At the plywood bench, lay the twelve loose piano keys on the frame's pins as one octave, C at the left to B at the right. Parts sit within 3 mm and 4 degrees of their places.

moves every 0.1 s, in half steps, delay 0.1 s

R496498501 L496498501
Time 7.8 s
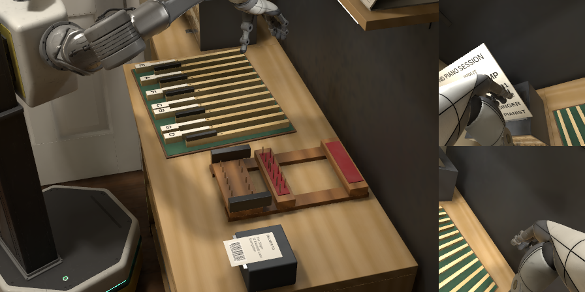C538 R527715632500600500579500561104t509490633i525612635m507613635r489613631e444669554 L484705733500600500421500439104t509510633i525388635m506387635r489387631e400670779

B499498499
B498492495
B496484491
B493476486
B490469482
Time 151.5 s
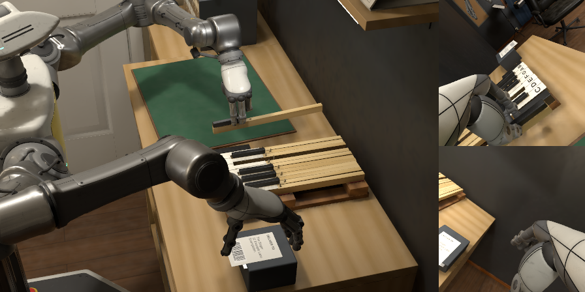C538 R515715452500600500598500521104t509490633i525612635m507613635r489613631e407671417 L513755595511599500478502597006t516463634i526440635m507441636r489453560e450718683

L543506417499502493500t501483494
L536510431t501483494e548508442
L524510451t500483494e534502456
L512510471t500483494
L504506489t500483494
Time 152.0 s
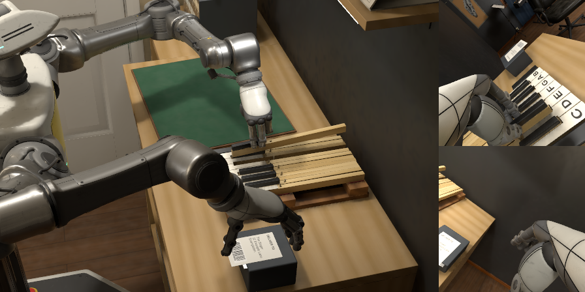C538 R515715452500600500598500521104t509490633i525612635m507613635r489613631e407670417 L523757576514599501479502598006t516463634i526440635m507441636r489453560e461719669

Lt500483494
Lt500483494
Lt500483494
L498498501t500483494
Lt500483494
L500498503t500483494
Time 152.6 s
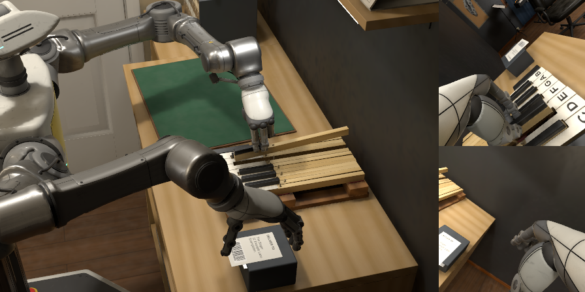C538 R515715452500600500598500521104t509490633i525612635m507613635r489613631e407670417 L524758575514599500479503598006t516463634i526441635m507441636r489453560e461720669

Lt500483494
Lt500483494
Lt500483494
Lt500483494
Lt500483494
L497500500500502497500t500483494
L497502500499504496500t500483494i499507497
L497504500t500483494
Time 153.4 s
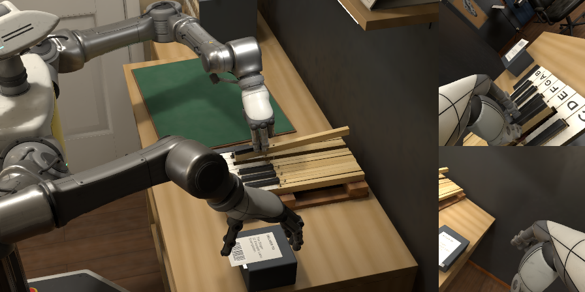C538 R515715452500600500598500521104t509490633i525612635m507613635r489613631e407670417 L524758575516599500480504598006t516463634i526441635m507441636r489453560e461720669

L498506501t500483494
L498508501t500483495
L497508503t500483495m499510495
L497508503t500483495
L497510500t500483494
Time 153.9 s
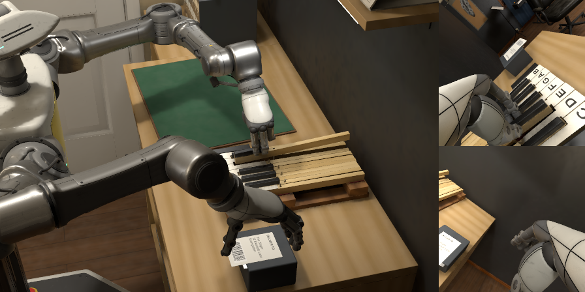C538 R515715452500600500598500521104t509490633i525612635m507613635r489613631e407670417 L524761575516599499481504598006t516463634i526441635m507441636r489453560e461722669

L497510500t500483494
L498510501500500503500t500483494
L498508501498500504500t500483494
L498508501t500483495
L500508503500500503500t500483495
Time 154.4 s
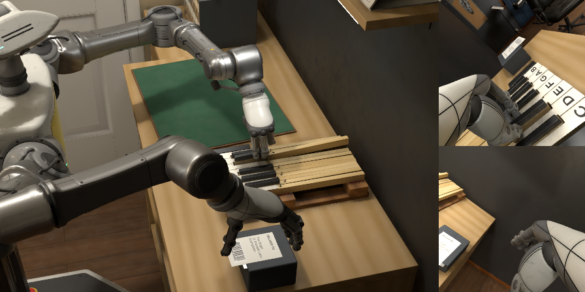C538 R515715452500600500598500521104t509490633i525612635m507613635r489613631e407670417 L524764575514599499481504598006t516463634i526440635m507441636r489453560e461724669

L501508502500500506500t500483495
L501506502498500507500t500483494
Lt500483494
Lt500483494
Lt500483494
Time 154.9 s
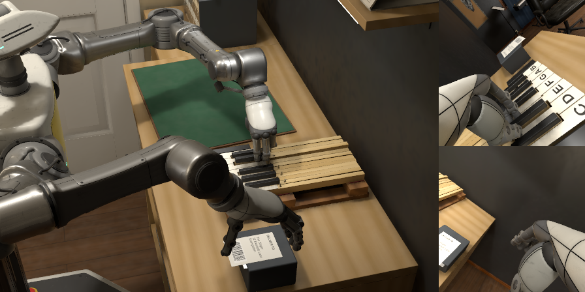C538 R515715452500600500598500521104t509490633i525612635m507613635r489613631e407670417 L525766575510600498480504598006t516463634i526440635m507441636r489453560e462725668

Lt500483494
Lt500488496i499505498m499507496
Lt500496499i500501500m500502499
Lt500501500i500499500m500499500
hold
Lt500501500i500499500m500499500
Li500499500
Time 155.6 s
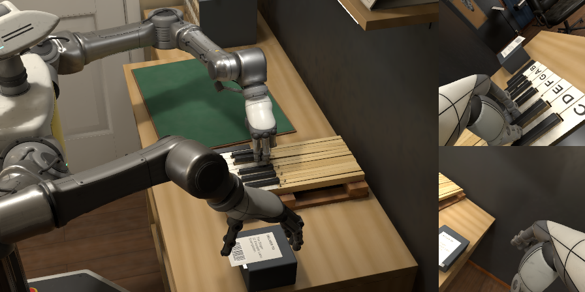C538 R515715452500600500598500521104t509490633i525612635m507613635r489613631e407670417 L525766575510600498480504598010t516465635i526439635m507439636r489453560e462725668

Lt500503500i500496500m500497500
Lt499504500i500495500m500494500r500502503
Lt500503500r500503507
Li499497500r500503507
L497494503t500503500m500499499r500501506
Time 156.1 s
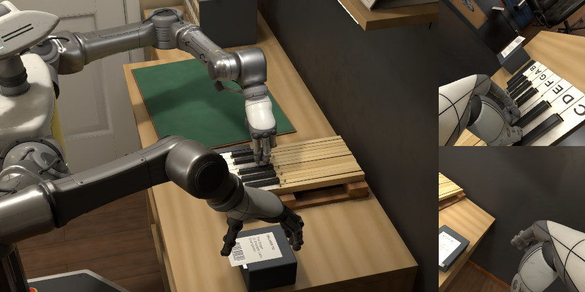C538 R515715452500600500598500521104t509490633i525612635m507613635r489613631e407670417 L525766575510599498480504598017t516466634i526434635m507433636r489456565e462725668

L497482503r500500504
L497462505t499505500i500498500m500498499r500500503
L490438513t499506500i500495500m500494500r500500502
L482422528t499507500i500492500m500491500
L470420548t499509500i500490500m500490500
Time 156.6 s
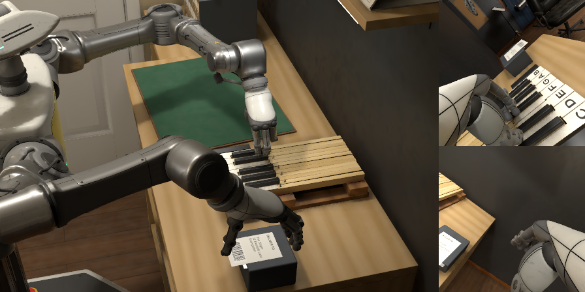C538 R515715452500600500598500521104t509490633i525612635m507613635r489613631e407670417 L524756577510599498480504598026t515472634i526430635m507429635r489457571e460718671

L460426565t498510500i500489500m500489500
L457432570t498511500i500489500m500489500e454462551
L460438565t499509500i500490500m500490500e458462543
L470452548t499505500
L482472531
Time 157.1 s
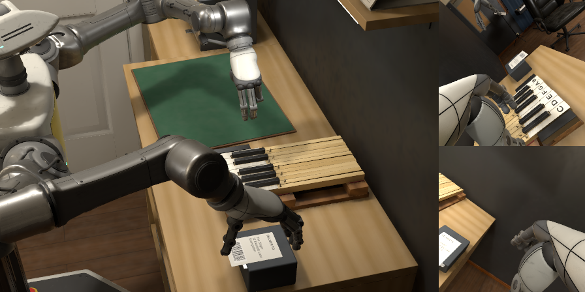C538 R515715453500600500598500521104t509490633i525612635m507613635r489613631e407670417 L514737593511599498480504598057t513486634i526414635m507413635r489456571e449709683

L492488515
hold
L497498503
hold
hold
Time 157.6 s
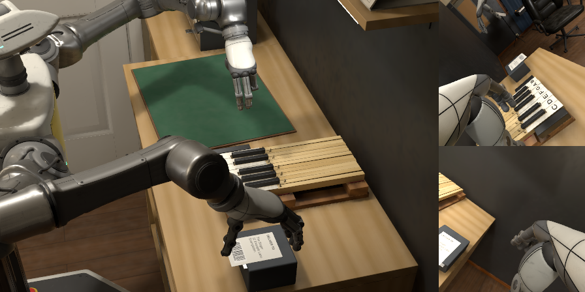C538 R515715452500600500598500521104t509490633i525612635m507613635r489613631e407670417 L513735596510599498480504598059t512487634i526412635m507411635r489456571e448708684

hold
hold
hold
hold
hold
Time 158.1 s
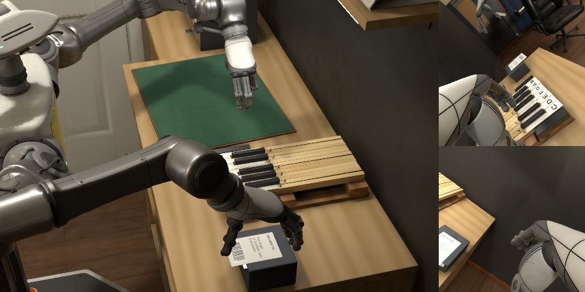C538 R515715452500600500598500521104t509490633i525612635m507613635r489613631e407670417 L513735596510599498480504598059t512487634i526412635m507411635r489456571e448708684

hold
hold
hold
hold
hold
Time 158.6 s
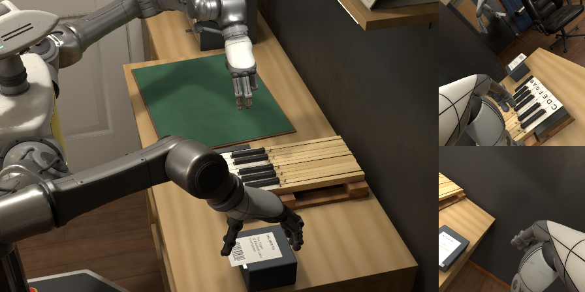C538 R515715452500600500598500521104t509490633i525612635m507613635r489613631e407670417 L513735596510599498480504598059t512487634i526412635m507411635r489456571e448708684

done
